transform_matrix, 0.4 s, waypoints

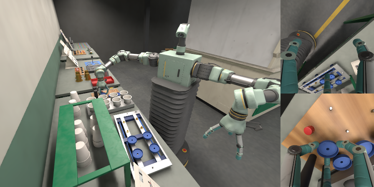R 344 -627 39, 0 -1 -100, 8 100 -1, 52, tips 0 -33 146, 31 18 146, -29 16 146. L 386 456 219, 0 0 -100, 62 78 0, 142, tips 0 82 147, 71 -41 147, -71 -41 147. Base. Camera 972 426 708, -66 -57 -49, -66 75 2
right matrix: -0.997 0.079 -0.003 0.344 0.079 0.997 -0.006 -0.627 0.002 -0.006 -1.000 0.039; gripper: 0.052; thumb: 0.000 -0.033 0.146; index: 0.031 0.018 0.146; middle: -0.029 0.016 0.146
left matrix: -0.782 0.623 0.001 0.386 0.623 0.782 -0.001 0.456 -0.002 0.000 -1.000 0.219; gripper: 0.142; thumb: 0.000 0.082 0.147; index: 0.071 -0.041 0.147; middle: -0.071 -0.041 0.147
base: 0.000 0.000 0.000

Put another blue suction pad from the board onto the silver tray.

right matrix: -0.997 0.079 -0.003 0.347 0.079 0.997 -0.005 -0.616 0.002 -0.005 -1.000 0.090; gripper: 0.036; thumb: 0.000 -0.027 0.145; index: 0.023 0.013 0.145; middle: -0.023 0.013 0.145
left matrix: -0.782 0.623 0.002 0.386 0.623 0.782 -0.002 0.456 -0.002 0.000 -1.000 0.220
